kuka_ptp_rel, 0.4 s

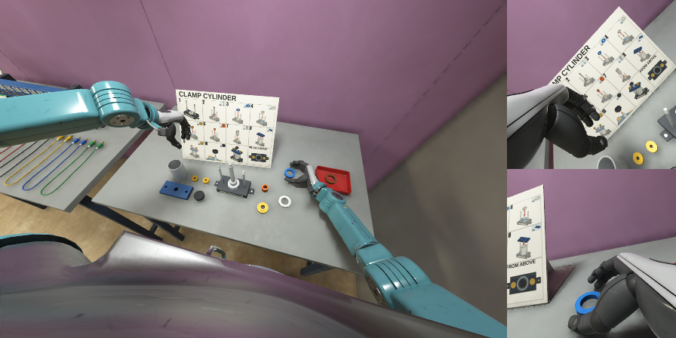R joints 26 7 -32 47 -49 17 125, 557 -36 16, 23 84 -50, 97 -17 18, 62, tips 18 9 124, 21 85 125, 4 86 125. L joints 80 81 -88 125 52 -58 55, 432 344 237, 0 0 -100, -100 0 0, 27, tips 15 -26 124, 24 -68 125, 6 -68 126. Torso joints 437. Base. Head 14 54. Camera 102 18 634, 57 14 -81, 25 -97 0

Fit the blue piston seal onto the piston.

R: PTP_REL {A1 -0.02, A2 0.01, A3 -0.01, A4 0.05, A5 -0.01, A6 -0.02, A7 0.02}
R: GRIP(37.1)
R: SET_thumb({thumb_x 2.0, thumb_y 14.5, thumb_z 0.5})
R: SET_index({index_x 0.0, index_y -13.4, index_z 0.0})
R: SET_middle({middle_x 0.0, middle_y -12.6, middle_z 0.0})
L: GRIP(27.4)
